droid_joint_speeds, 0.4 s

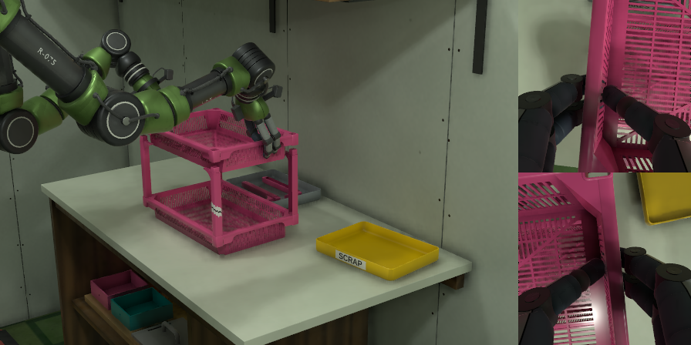R joints -27 36 68 37 -82 89, 658 136 231, 34 10 -93, 37 -93 3, 0, tips 0 -7 145, 12 7 146, -12 6 146. L joints 37 -4 123 44 -101 82, 459 399 230, 40 20 -90, 40 -92 -3, 0, tips 0 6 145, 12 -9 147, -12 -8 146. Torso joints 732. Base. Camera 257 -1595 758, 20 93 -31, 98 -22 -2

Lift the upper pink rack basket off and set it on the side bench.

[0.16, -0.04, 0.32, 0.06, -0.28, 0.03, 1.00, 0.000, 0.000, 0.000, 0.000, 0.000, 0.000, 0.000, 0.000, 0.000, -0.26, 0.03, 0.26, -0.08, -0.06, 0.34, 1.00, 0.000, 0.000, 0.000, 0.000, 0.000, 0.000, 0.000, 0.000, 0.000, 0.000, 0.000, 0.000, 0.000]
